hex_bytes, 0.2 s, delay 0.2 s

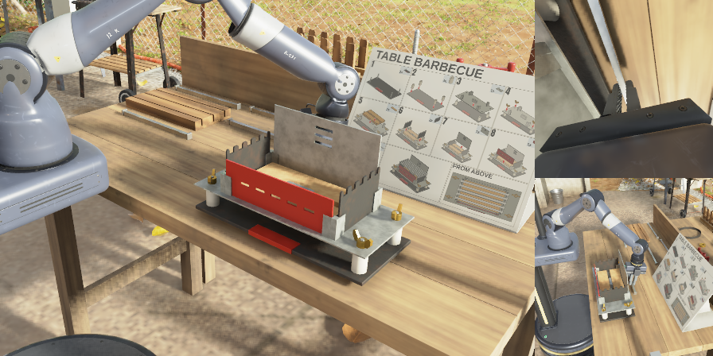R 114 552 1053, -14 97 -17, 62 22 75, 11. Base. Camera 582, 1 45 89, 100 -2 0

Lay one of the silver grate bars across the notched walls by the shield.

7FA794603800800800FFF800800800
